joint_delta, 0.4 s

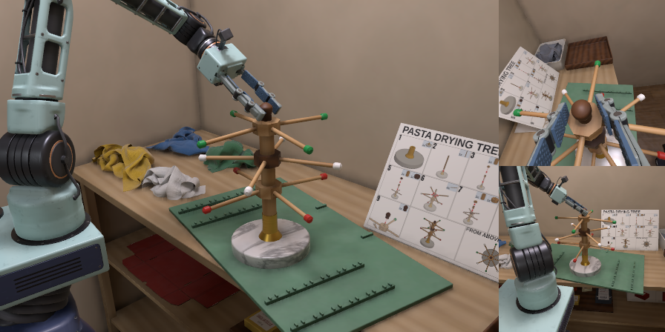R joints -42 19 -26 104 -49 69 114, 523 -54 382, 23 -77 -60, -96 -28 0, 50. Torso joints 397. Base. Camera -132 -966 700, 51 77 -38, 82 -57 -5

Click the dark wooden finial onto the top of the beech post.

R447456523471514603492500
